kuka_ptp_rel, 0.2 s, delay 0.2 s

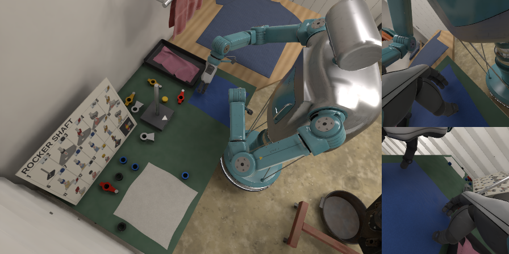R joints 52 27 -51 97 63 -70 -24, 490 -59 30, 5 -2 -100, 28 96 0, 54, tips 14 12 124, 22 81 126, 3 81 125. L joints 55 28 -69 117 71 -71 -30, 325 -2 31, 5 -1 -100, 28 96 0, 52, tips 15 -14 125, 21 -80 125, 4 -80 126. Torso joints 305. Base. Camera 525 671 1012, -1 -44 -90, -97 -21 11

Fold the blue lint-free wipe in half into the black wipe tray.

R: PTP_REL {A1 -0.17, A2 -0.03, A3 -0.08, A4 -0.21, A5 -0.09, A6 0.25, A7 -0.20}
R: GRIP(52.6)
R: SET_thumb({thumb_x 1.0, thumb_y 0.8, thumb_z 0.0})
R: SET_index({index_x -0.3, index_y -1.0, index_z -0.3})
L: PTP_REL {A1 -0.22, A2 0.01, A3 -0.14, A4 -0.22, A5 -0.18, A6 0.22, A7 -0.26}
L: GRIP(52.2)
